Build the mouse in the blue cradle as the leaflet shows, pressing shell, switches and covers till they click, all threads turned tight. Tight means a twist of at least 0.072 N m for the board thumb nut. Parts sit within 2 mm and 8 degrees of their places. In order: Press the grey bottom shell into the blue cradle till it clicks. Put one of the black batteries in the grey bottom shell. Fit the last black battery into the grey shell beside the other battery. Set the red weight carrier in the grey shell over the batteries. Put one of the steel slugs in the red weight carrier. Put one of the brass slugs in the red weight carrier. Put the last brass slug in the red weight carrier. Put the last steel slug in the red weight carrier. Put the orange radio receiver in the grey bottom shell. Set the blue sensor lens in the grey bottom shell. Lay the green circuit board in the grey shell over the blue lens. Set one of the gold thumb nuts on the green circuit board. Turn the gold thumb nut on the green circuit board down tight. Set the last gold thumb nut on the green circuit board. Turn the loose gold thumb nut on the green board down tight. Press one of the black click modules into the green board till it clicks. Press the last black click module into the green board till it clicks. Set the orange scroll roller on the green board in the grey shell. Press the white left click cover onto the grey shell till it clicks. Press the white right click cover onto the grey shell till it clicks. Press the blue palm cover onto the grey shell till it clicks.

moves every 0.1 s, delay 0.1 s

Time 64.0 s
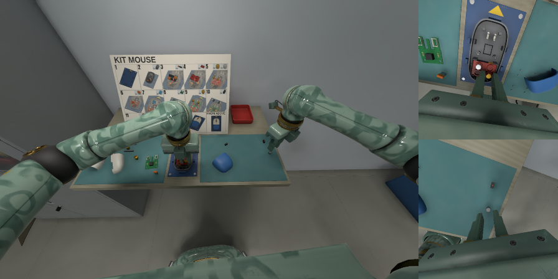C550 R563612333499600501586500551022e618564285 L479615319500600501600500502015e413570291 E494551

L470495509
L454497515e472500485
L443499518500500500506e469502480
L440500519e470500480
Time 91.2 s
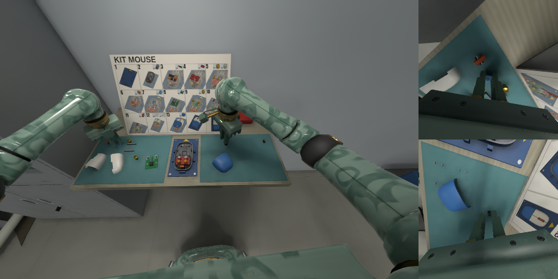C550 R516612343499600500451499587016e575577304 L404622343499600500574501567013e387567274 E494551

L500500499500500500497
L500500499500500500497
L500499500500500500497
L500499500500500500506
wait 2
L501495499
L504490498500501500500
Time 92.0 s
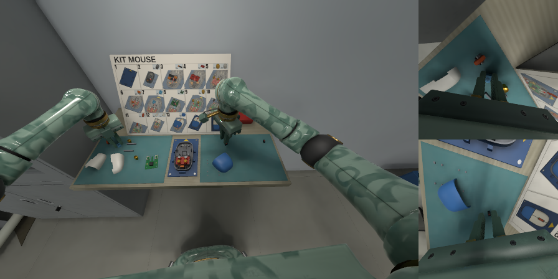C550 R516612343499600500451499587016e575577304 L404622343499600499574501567013e387567274 E494551

L517482497500505500500
L533477495500509500500
L549480493500514500500
L559487491500517500500
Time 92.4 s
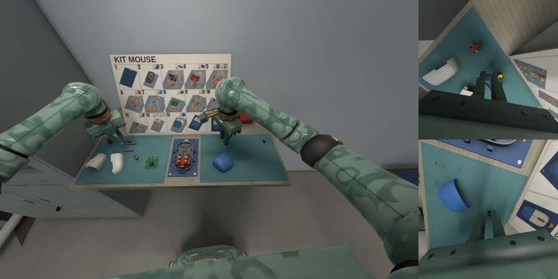C550 R516612343499600500451499587016e575577304 L414614342499600500580501560013e388564276 E494551

L562493491500518500500
L564497491499518500500e525506519
L563499491500518500500
L564500491500518499500
